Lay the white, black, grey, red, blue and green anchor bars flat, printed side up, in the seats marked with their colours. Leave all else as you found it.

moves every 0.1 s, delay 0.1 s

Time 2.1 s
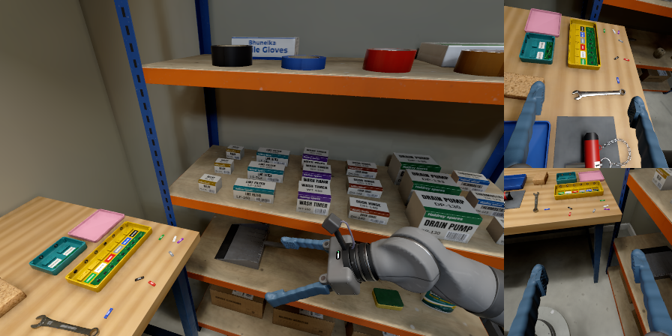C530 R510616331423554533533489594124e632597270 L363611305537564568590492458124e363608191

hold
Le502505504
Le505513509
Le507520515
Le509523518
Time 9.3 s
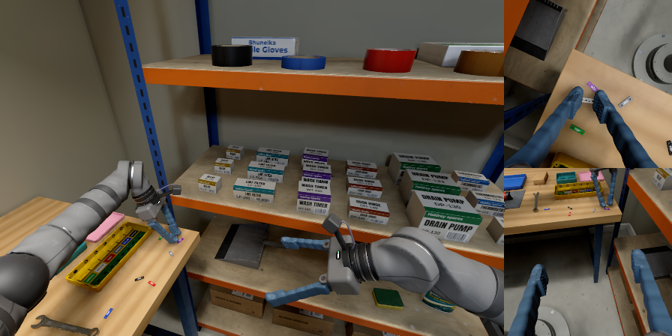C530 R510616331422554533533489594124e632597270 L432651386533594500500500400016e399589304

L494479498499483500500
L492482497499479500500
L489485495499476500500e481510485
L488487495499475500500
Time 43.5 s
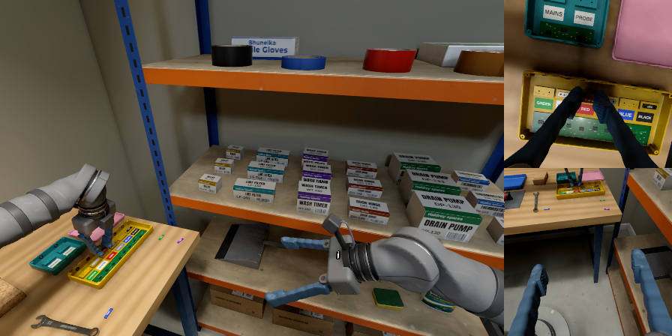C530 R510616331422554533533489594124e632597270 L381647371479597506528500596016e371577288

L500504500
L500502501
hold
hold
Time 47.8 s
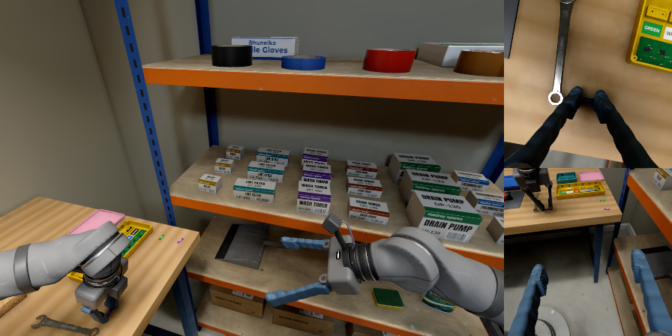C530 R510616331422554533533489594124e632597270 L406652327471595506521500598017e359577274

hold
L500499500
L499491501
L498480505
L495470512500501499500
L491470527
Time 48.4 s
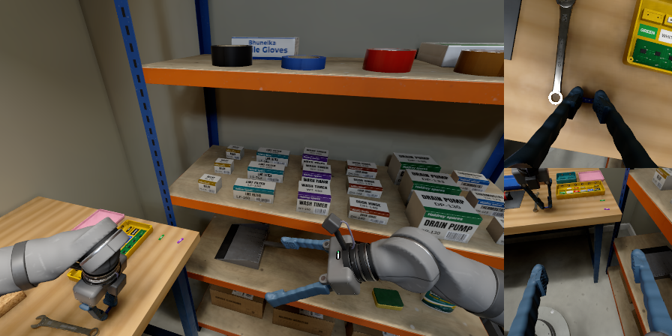C530 R510616331422554533533489594124e632597270 L406648328471595506522500598016e359576274

L486476541500502498500
L483486553500502498500
L481493558500502498500
L480497560500502498500
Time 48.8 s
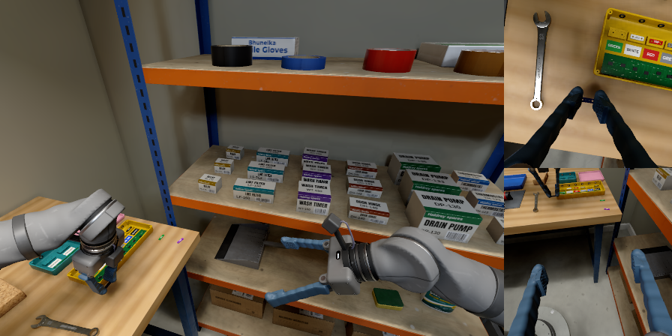C530 R510616331423554533533489594124e632597270 L401641340473596506523500597016e360572276

L480499561500502498500
L480500561500502498500
L479500561500502498500
L480500561500502498500
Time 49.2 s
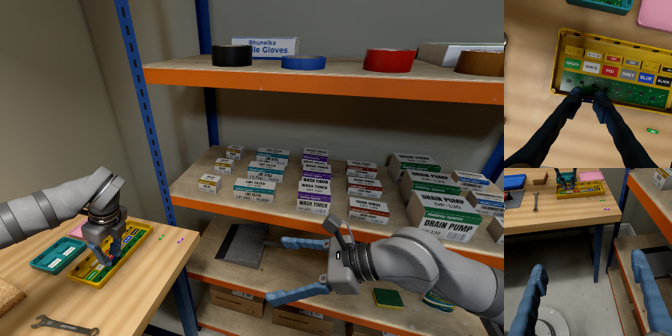C530 R510616331423554533533489594124e632597270 L395641360476597505525501597016e367572284

L480500561501502498500
L481501557501502498500
L482504552501502499500
L487510539501502499500
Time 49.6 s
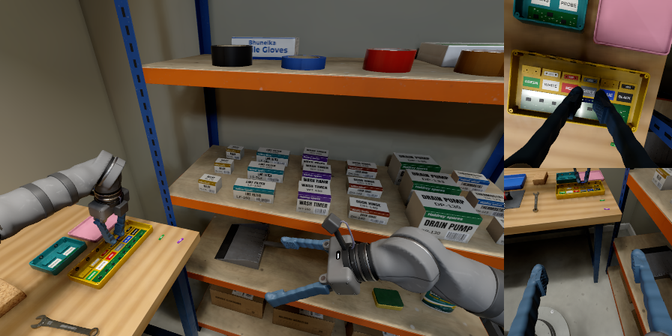C530 R510616331423554533533489594124e632597270 L388641381479598505527501596016e381572297

L491515526
L495514514
hold
hold
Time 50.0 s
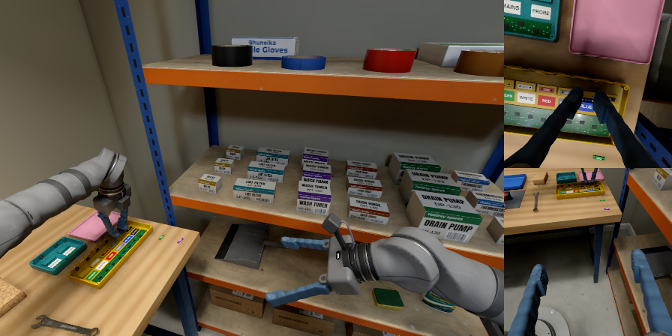C530 R510616331423554533533489594124e632597270 L386645388480598506528500596016e388574302

hold
hold
L501505500
L501510499
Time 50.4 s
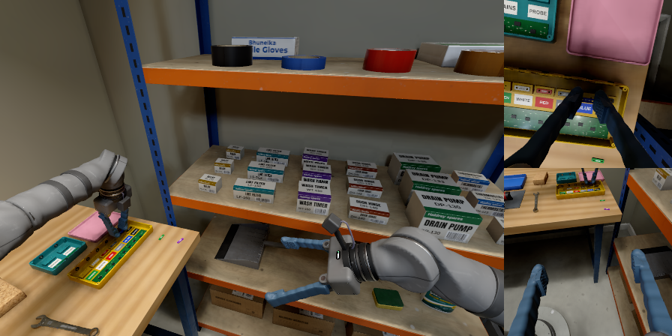C530 R510616331422554533533489594124e632597270 L386646388479598506528500596016e388574302

L501512500
L501510500
hold
L501504500
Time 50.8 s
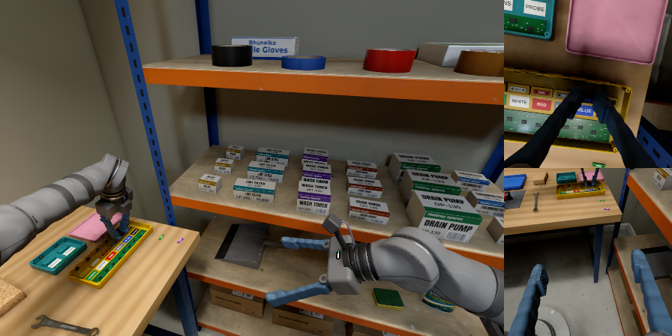C530 R510616331422554533533489594124e632597270 L386649388479598506528500596016e388576302

L500502500
L499501500
hold
L498501499
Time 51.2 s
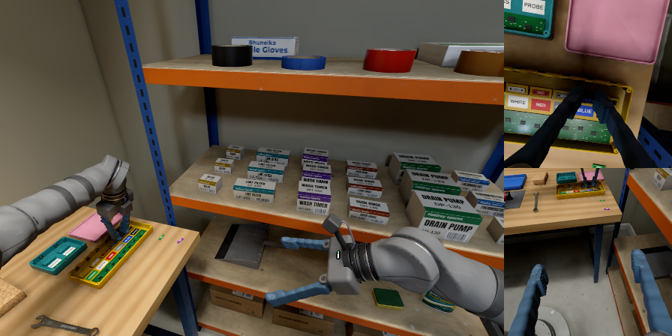C530 R510616331422554533533489594124e632597270 L386649388479598506528500596016e388576302

hold
L499501500500500500505
hold
hold
hold
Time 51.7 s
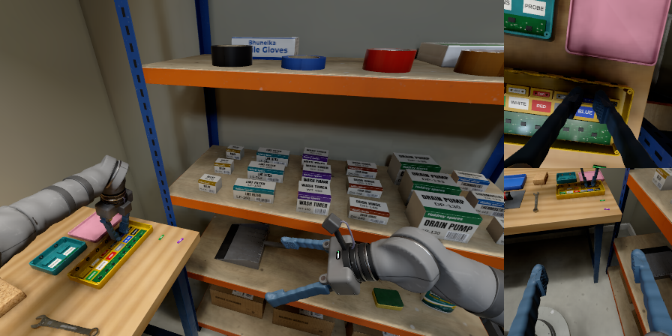C530 R510616331422554533533489594124e632597270 L385649388479598506528500596016e388576302

hold
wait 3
L500492500
L501483500500500500511
L509476501500500501500
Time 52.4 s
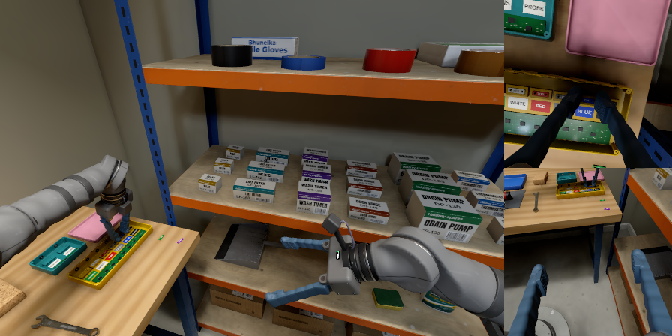C530 R510616331422554533533489594124e632597270 L385649388479598506528500596021e388575302

L520476501501501502500
L535483502501502504500
L548490502501503505500
L557496502501504505500e519492512
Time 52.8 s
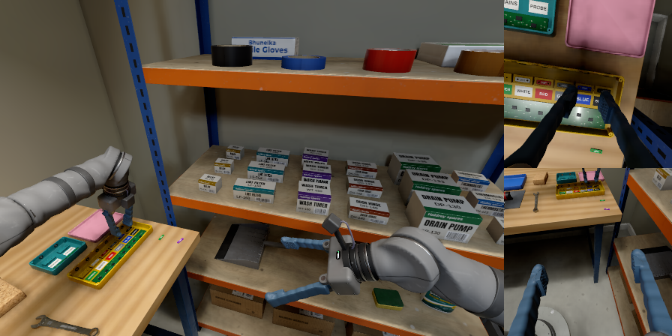C530 R510616331422554533533489594124e632597270 L390642388478597507529500596032e388572302

L559499502502504505500e523493513
L555505502502504505500
L548512501501503504500
L535518501501502503500e521505509
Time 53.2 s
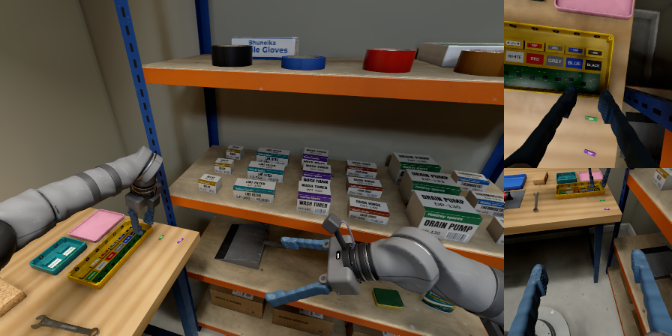C530 R510616331423554533533489594124e632597270 L408641389472596510533500594032e394570306

L522521501501502502500e516504506
L510517501
hold
L501503500500500500500
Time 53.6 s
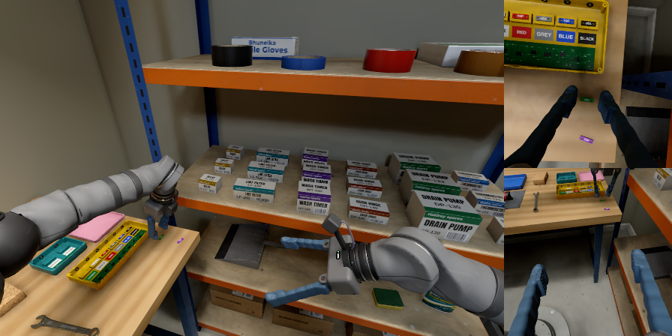C530 R510616331423554533533489594124e632597270 L418648389469594512536500593032e400572309

hold
hold
hold
L500505500500499500494
L500510499500498500500
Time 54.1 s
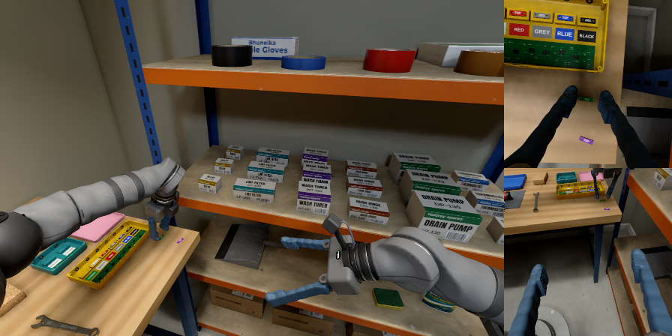C530 R510616331422554533533489594124e632597270 L418648389469594512535500593032e401572309

L500512499
L500511500500498500500
L500508500
L500505500
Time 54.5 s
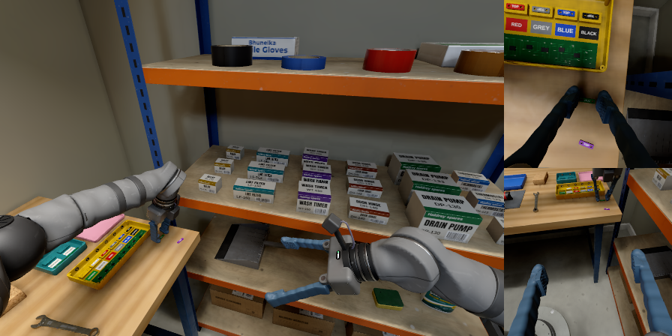C530 R510616331423554533533489594124e632597270 L418651389469594511533500594026e402573309

L500504500
L500504500500500500490
hold
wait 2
L500504500500500500496
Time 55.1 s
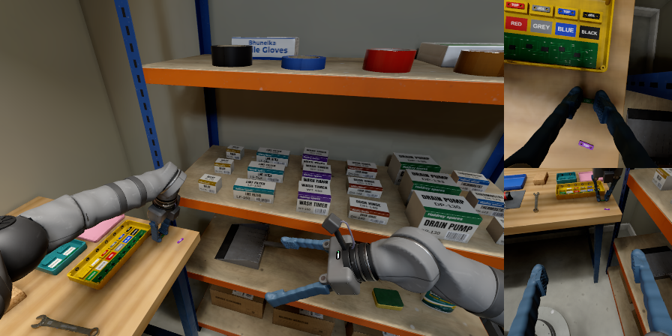C530 R510616331422554533533489594124e632597270 L418652389469594511533500594018e402574309

hold
hold
hold
L500498500
L500492500
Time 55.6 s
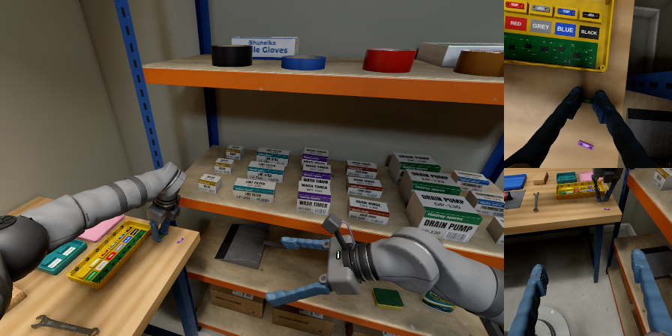C530 R510616331422554533533489594124e632597270 L418652389469594511533500594016e402574309

L500483500
L498475499
L490472492500500499496
L480475483500499499509
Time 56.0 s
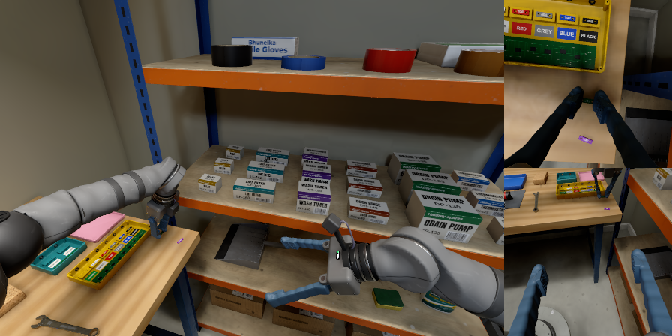C530 R510616331422554533533489594124e632597270 L417645388469594511533500594016e400570308

L466482471499499498500
L455491462498498497500
L448496456498498497500
L446499454498497496500
